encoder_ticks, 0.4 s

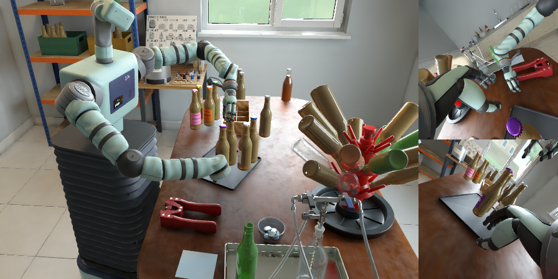R joints 60 32 -56 63 135 -74 -44, 508 -41 97, -20 24 -95, 4 97 24, 30, tips 12 18 104, 20 61 105, 5 61 106. L joints 79 68 -69 106 117 -45 10, 501 102 289, -7 -28 -96, -59 78 -18, 41, tips 12 -12 104, 20 -66 105, 6 -66 106. Torso joints 265. Base. Camera 845 -1116 899, -28 82 -49, 95 32 0
2728,2411,1407,2759,3584,1208,1546,30,12,18,104,20,61,105,5,61,106,2948,2818,1260,3251,3384,1536,2162,41,12,-12,104,20,-66,105,6,-66,106,265,0,0,2048

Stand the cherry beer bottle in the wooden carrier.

2728,2409,1407,2755,3584,1207,1544,30,12,18,104,20,60,105,5,60,105,3039,2881,1151,3344,3149,1561,2533,46,12,-10,104,20,-69,105,6,-69,106,266,0,0,2048
